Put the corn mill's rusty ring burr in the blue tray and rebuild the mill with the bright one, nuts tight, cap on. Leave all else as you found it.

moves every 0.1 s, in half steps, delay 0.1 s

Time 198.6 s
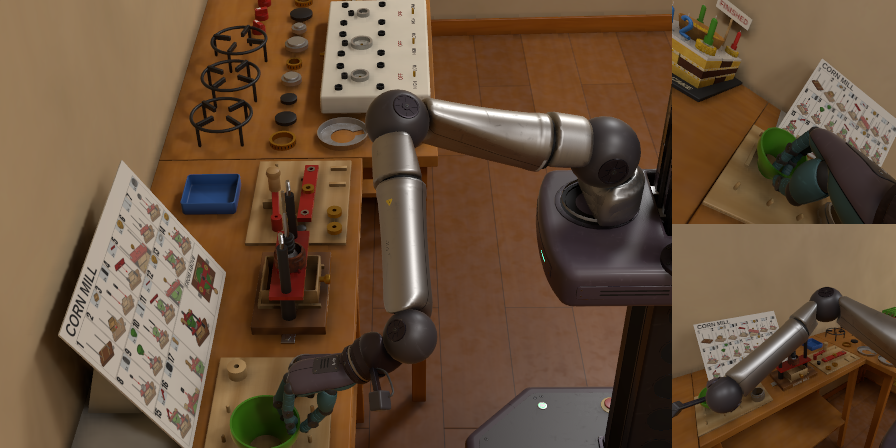C539 R471800506470595496405471509003t516535624i525553626m506554624r490543556l478542551e513721588

R504420506496508502500t500473501i499531499m500528501r500498506l501498505e510464512
R506402514492520502500t500474500i500529499m500527501r500499504l500499504e514456514
R511400534486532502500t500484500i499517500m500517500r500499503l500499503e515456524
R520410557482540503500r500500502l500500502e515456533
R527432587480544503500e516460551
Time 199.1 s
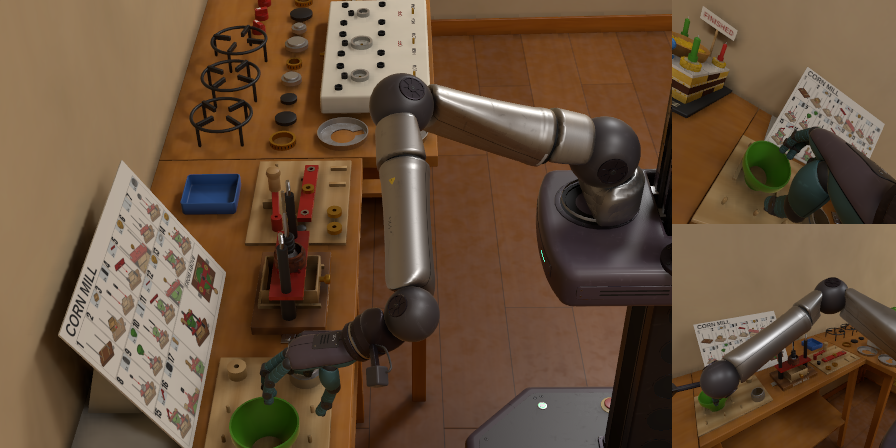C539 R472785509469595495407471520068t515505625i524589625m507587625r490541561l478540556e516712592

R536450609480548503500r500500502l501500502e514464566
R540466625480548501500i500499500r500500502e517470575
R543474633480550501500r500500502l500500502e517474581
R543480637480550501500r500500502l500500502e521476585
R543480637480550503500e525478587
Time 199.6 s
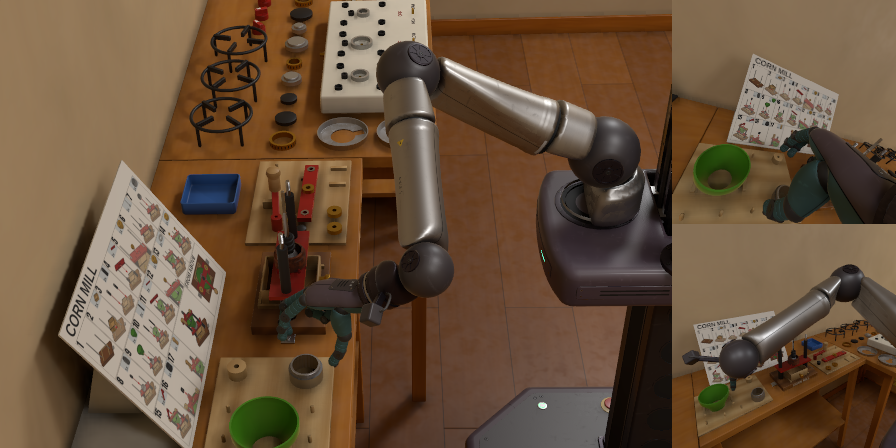C539 R478776527466594492417474549069t515504625i524589625m507589625r490541564l479539558e519707603

R543482637480550503500r500499501e529480591
R545480637480550503500
R545480637480550503500e553456586
R545480637480550503500e563450586
R545482637480550501500e569456590
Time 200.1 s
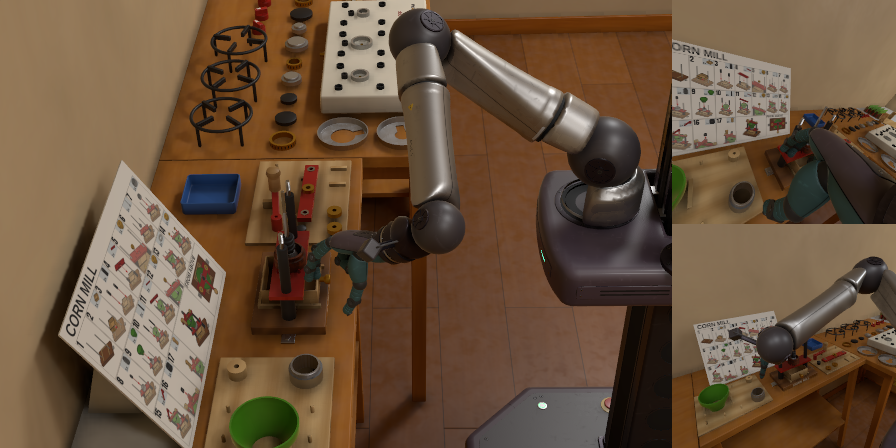C539 R486772555461592491440482578069t515504625i524589625m507589625r490540566l478539560e527699624

R543482637480550501500e569470596
R541484637480550501500e571482600
R533488635480548503500e583472589
R506506626482546503500e576474571
R474528611484540503500
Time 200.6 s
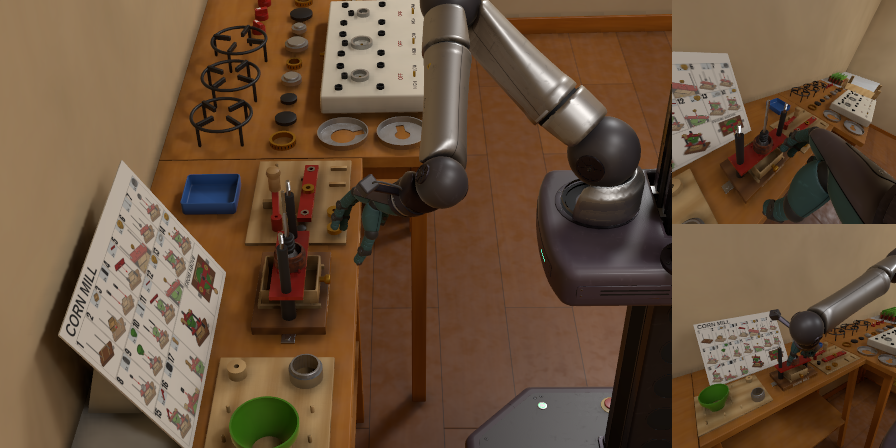C539 R493770579457590492466493594069t515504625i524589625m507589625r490540566l478539560e539695639

R435552580488530500500
R406568549e465558517
R393576526e440576504
R394578514e436578496
R410572507e443566486
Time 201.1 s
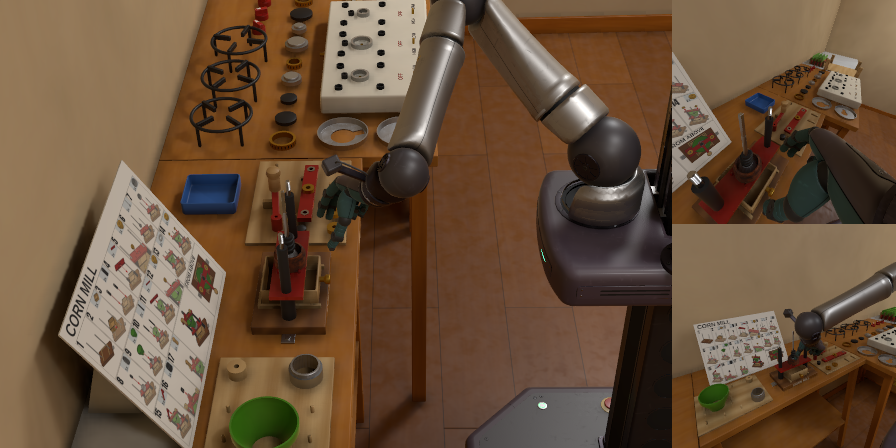C539 R481778594455589493485500599069t515504625i524589625m507589625r490540566l478539560e541700646

R430562502e453554484
R448552500
R464540499
R478526501
hold
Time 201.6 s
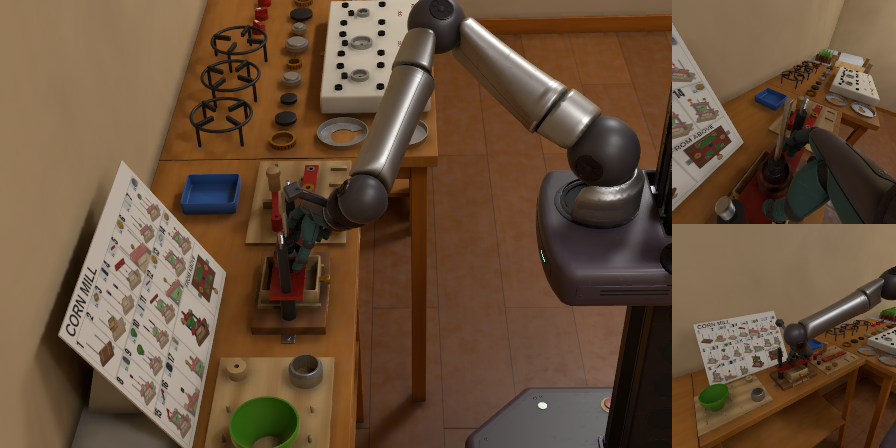C539 R467791595455589493485500599069t515504625i524589625m507589625r490540566l478539560e531711643

hold
hold
hold
Rt500504500i500495500m500495500
R504500500
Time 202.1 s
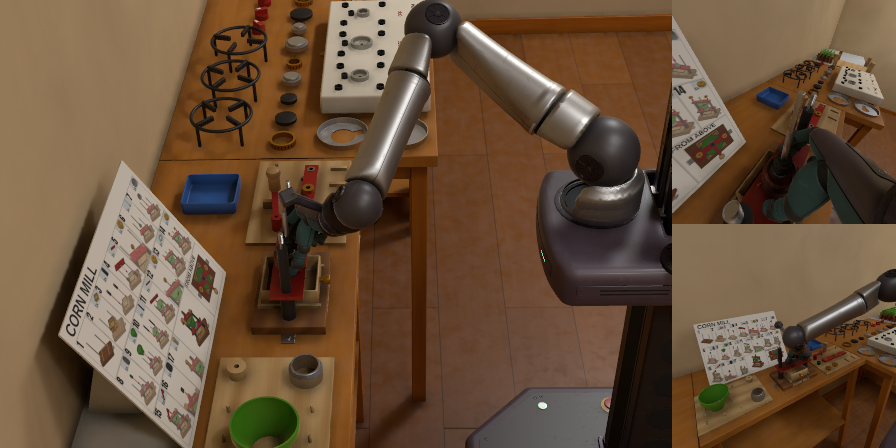C539 R466792595455589493485500599069t515504625i524589625m507588625r490540566l478539560e531711643

Rt500504500i500495500m500495500
Rt499504500i500495500m500495500
R502498500t499504500i500495500m500495500
Rt500504500i500495500m500495500
Rt500504500i500495500m500495500
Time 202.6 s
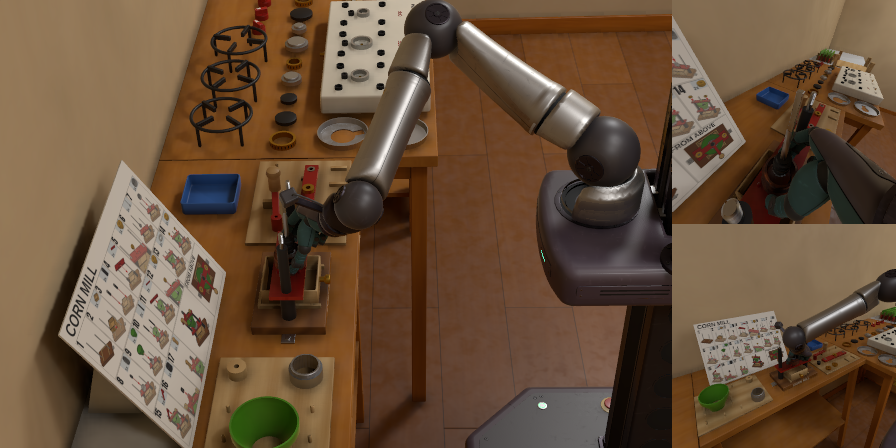C539 R466792595455589493485500599053t515512625i524579625m506579625r490540566l478539560e531711643

Rt500504500i500500499m500501500
Rt500503500i500499500m500499500
Rt501509499i499495500m500495499r500500498l501500498
Rt501515498i499491499m500491498r500500497
Rt501516498i499491499m500491498r500500497l501500497
Rt501518498i499489499m500490498r500500497
R502496500r500500497l500500498
R502484500r500500497l500500498
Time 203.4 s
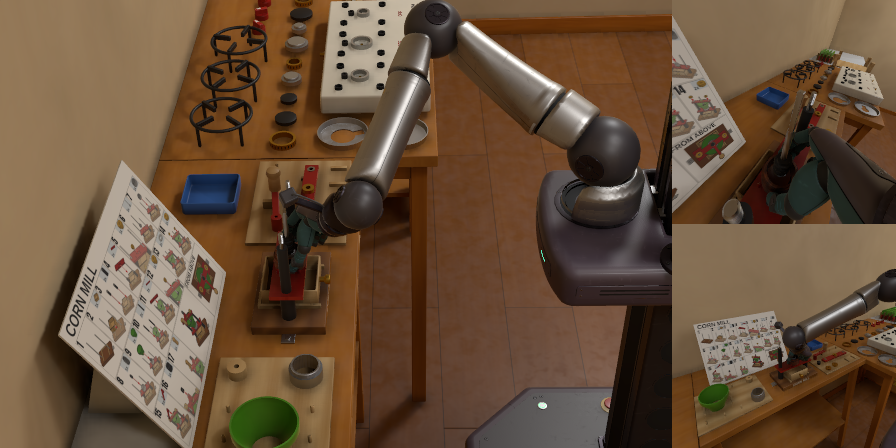C539 R466792595455589493485500599050t515514624i524578625m506578625r490540562l479539557e531711643

R502468500t501518497r500500497l500500498
R502452500
R504440500t502518497r500501497l500501498e518472503
R502420500e526464505
R502400502e532456505
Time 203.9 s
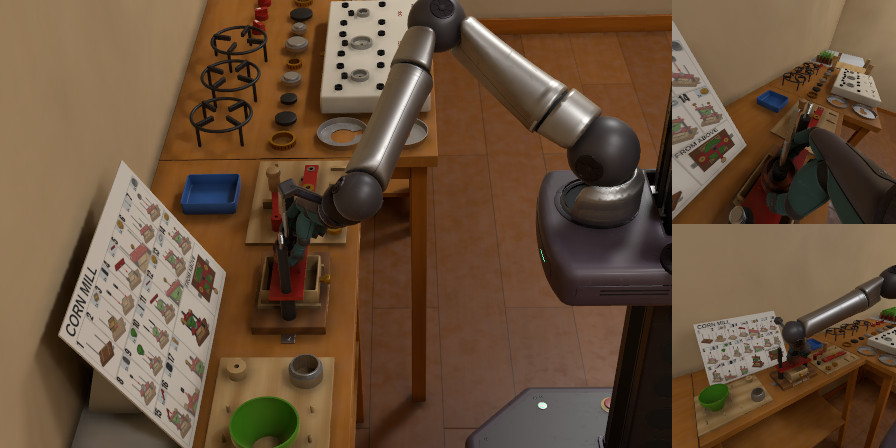C539 R466786595455589493485500599049t514513624i524577626m506578625r491540558l479540553e534707643

R502384502r499501499l500501498e538448503
R502374502e542444501
R502372500e542444499
R502370502r500502499e542446497
R498368508500498500500e544450498
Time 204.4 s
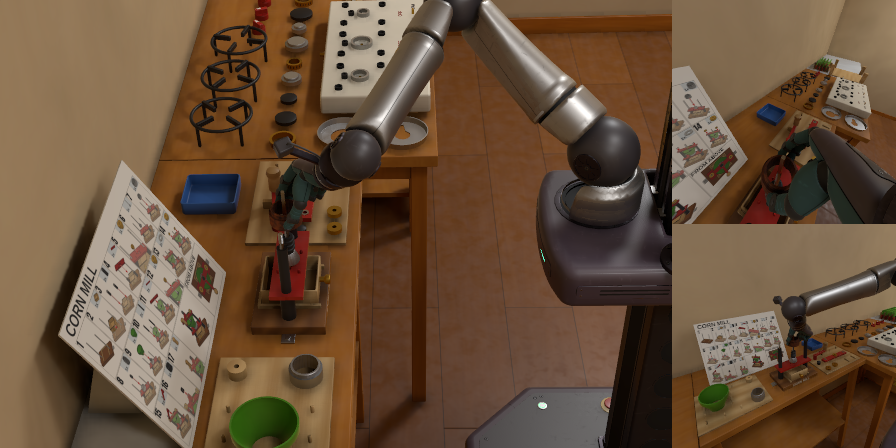C539 R466764595455589493485500599049t515513624i524577626m506578625r490541556l478541551e542696644

R491372520500496500500e546458504
R472404553500488500500e549478526
R451442586500480500500e548502548
R434480614500474500500e542526565
R424502629500470502500e538540571
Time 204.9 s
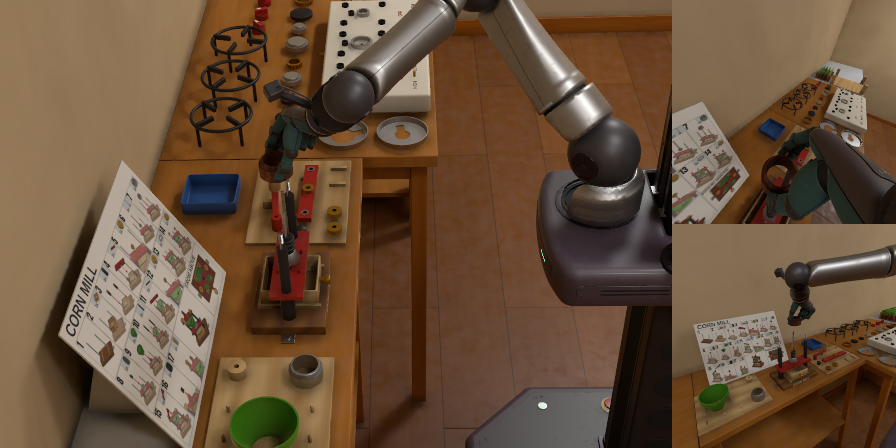C539 R462745601456589491480500598049t515513624i524577626m506578625r490543556l478541551e549692646

R422514633500470502500e532550569
R423518633502470502500e526554563
R423520633502470502500e518560557
R422522633502470500500e512562550
R423524635500470500500e504568544
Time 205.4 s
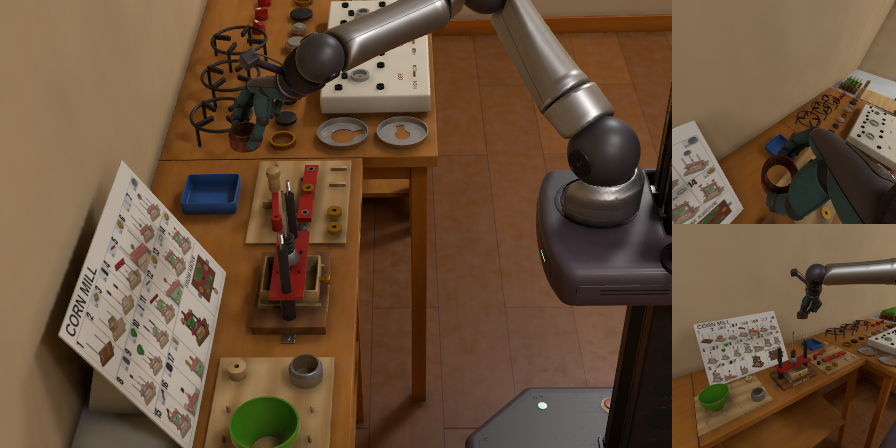C539 R446748628460590482459500591049t515513624i524577626m506578625r490543556l478541551e555703661

R422530633500470500500e495572538
R424540629500470502500e485578533
R426554623502472502500e477582525
R432576612502474502500e473590519
R439594600502478502500
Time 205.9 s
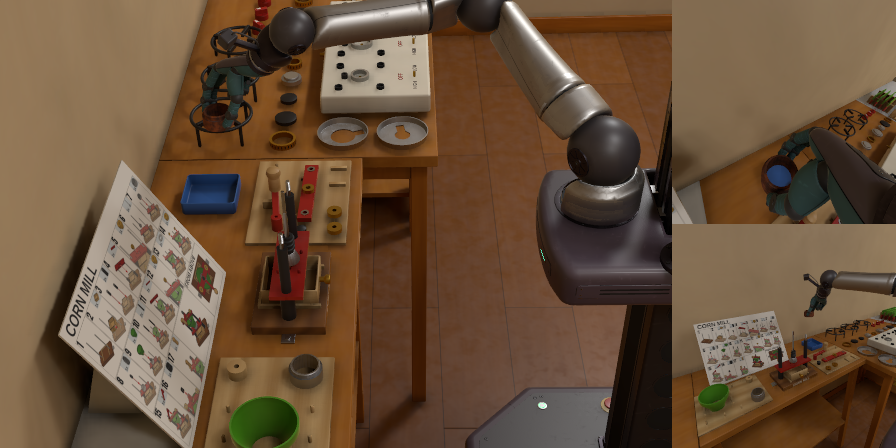C539 R432753650464590475443501582049t515513624i524577626m506578625r490543556l478541551e554714666

R449614582500482502500
R460628563500486502500e470592505
R471640543500488500500e476590503
R483646527e484588503
R490640512e488578500
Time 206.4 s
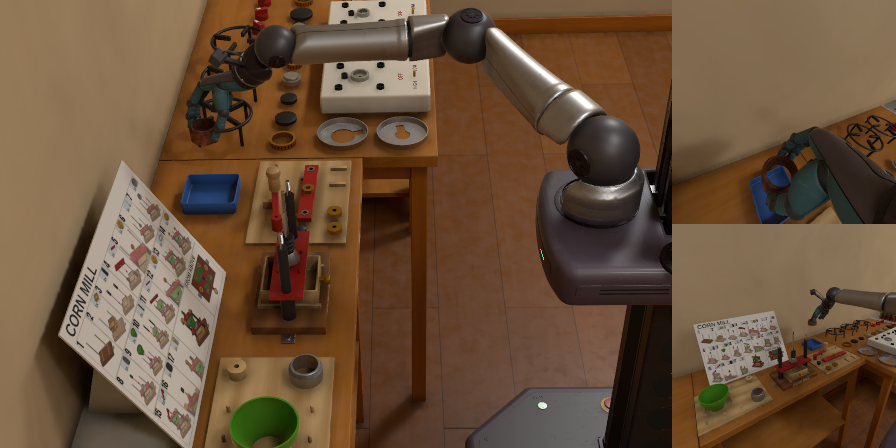C539 R422777667468590470433500574049t515513624i524577626m506578625r490543556l478541551e548735668

R498626506
R500600500
R502574498
R502544498
hold
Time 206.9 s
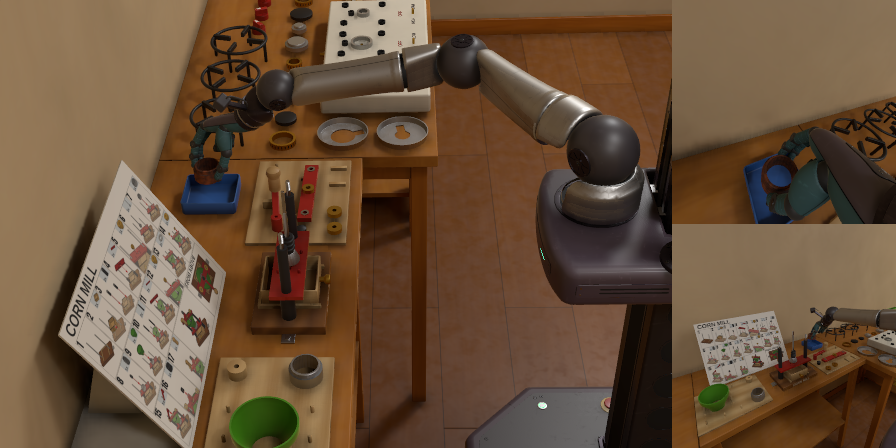C539 R421799668468590470432500573049t515513624i524577626m506578625r490543556l478541551e547744668

Rt503518497
hold
hold
hold
hold
